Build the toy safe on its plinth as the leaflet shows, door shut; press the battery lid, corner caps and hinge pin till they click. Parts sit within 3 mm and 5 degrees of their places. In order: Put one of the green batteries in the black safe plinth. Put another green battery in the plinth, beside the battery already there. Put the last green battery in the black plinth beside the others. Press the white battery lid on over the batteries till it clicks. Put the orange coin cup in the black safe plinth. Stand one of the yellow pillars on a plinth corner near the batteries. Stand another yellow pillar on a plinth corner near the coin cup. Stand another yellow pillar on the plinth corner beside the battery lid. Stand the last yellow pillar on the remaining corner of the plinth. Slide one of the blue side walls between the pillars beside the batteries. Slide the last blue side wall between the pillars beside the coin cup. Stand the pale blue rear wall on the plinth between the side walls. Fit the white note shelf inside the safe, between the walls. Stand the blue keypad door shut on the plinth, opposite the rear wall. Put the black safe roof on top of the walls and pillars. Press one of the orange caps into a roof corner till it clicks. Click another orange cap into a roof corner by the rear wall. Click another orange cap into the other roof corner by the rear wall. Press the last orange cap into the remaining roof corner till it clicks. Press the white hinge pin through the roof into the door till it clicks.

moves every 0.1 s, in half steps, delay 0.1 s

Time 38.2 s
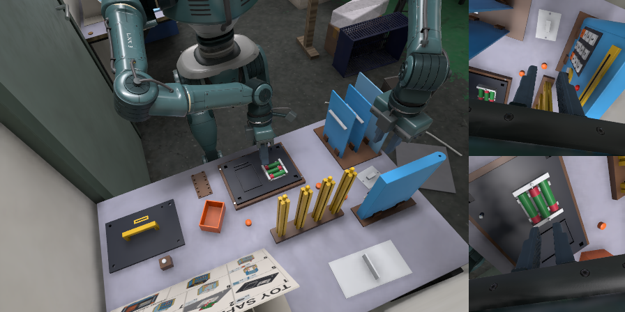C555 R503676364501594467502467406018e437597357 L580652354500600500545500411028e593574425

R442472453513572500500e455488491 L531600520500494500500
R444470452513570498500e452486493 L524602517
R447470453512570494500e448488495 L517604512500498500500
R448472455512570492500 L511600508
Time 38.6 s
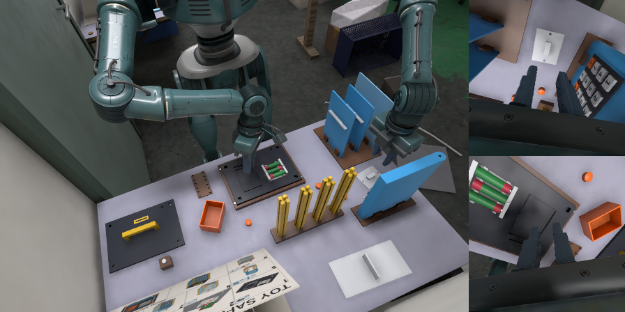C555 R491669354488597479454476415018e426595356 L585674358500600501548500412028e592585424

R448470455510572493500 L506580504
R449470456509572491500 L503554501
R450470454508570489500 L500528500
R451472453507570487500
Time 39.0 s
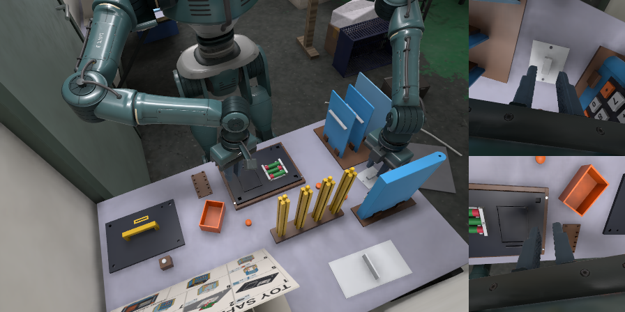C555 R481663344488599492415486449018e414593356 L586687359500600501548501412028e589593423

R453470452505570488500
R453470452503570487500
R453472452501568488500
R457478455501562488500
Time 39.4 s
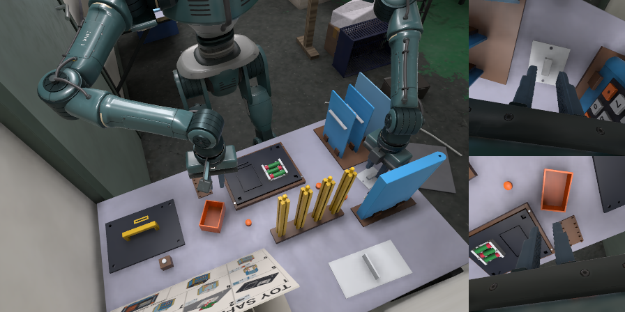C555 R471657334495600500400495497018e403592358 L586687358500600500548500412028e589593423

R470490468500546491500
R485508483500526496500
R495512494499510498500
R499508498
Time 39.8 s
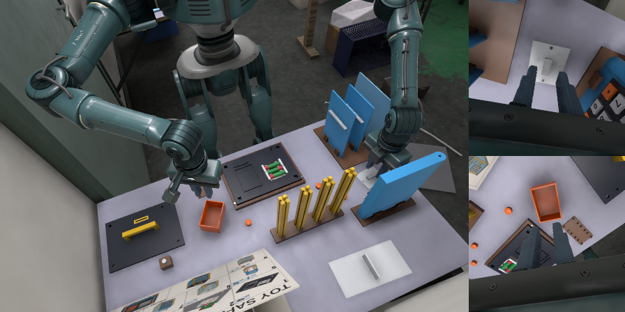C555 R466657330500600500402500520018e398592360 L586687358500600500548500412028e589593423

hold
R500500500
hold
hold
L500514500
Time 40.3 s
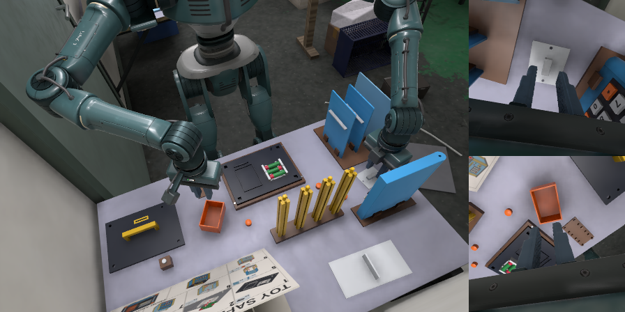C555 R466657329500600500402500520018e398592360 L586686358500600500548500412028e589593423

L500530500
L497538499501500502500
L497534499
L500520500
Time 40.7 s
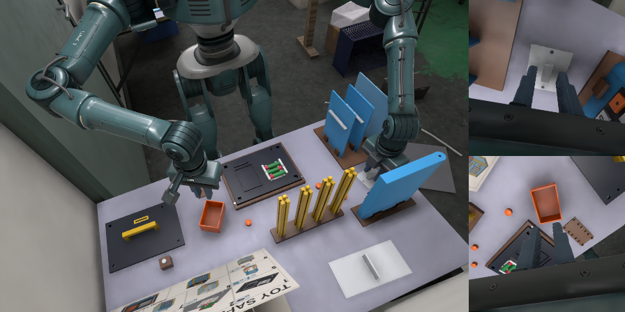C555 R466657329500600500402500520018e398592360 L586693358499600501548501412028e587598421

hold
hold
L500500500500500500472
hold
hold
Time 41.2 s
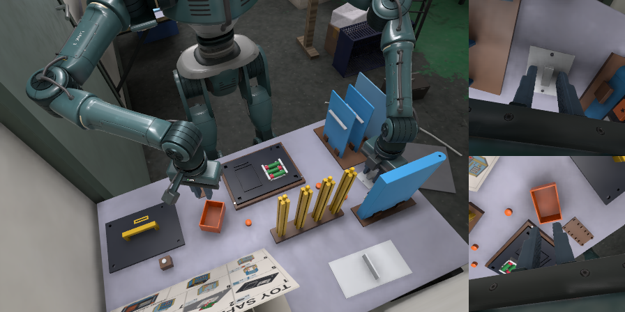C555 R466657329500600500402500520018e398592360 L586694358499600501548501412023e586598421

hold
hold
hold
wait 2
L500484500
